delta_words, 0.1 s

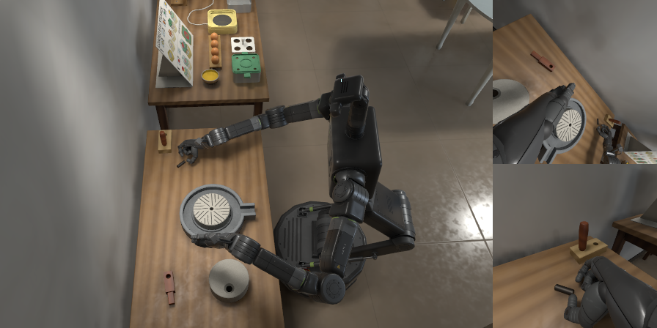R -247 1527 1112, -40 82 -41, -71 0 70, 14, tips 17 27 106, 17 68 108, 6 44 74, -10 40 66, -22 39 60. L -91 1257 660, -23 20 95, 59 -75 30, 29, tips 55 -104 74, 27 -143 97, 4 -153 102, -18 -145 98, -40 -123 85. Base. Camera 1549, 2 81 58, 100 -2 0

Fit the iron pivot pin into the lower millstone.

R left 1 down 2 near 1t500500500i500500500m500500500r500500500l500500500 Lt500500500m500499501r500500501l500500500 B500500500
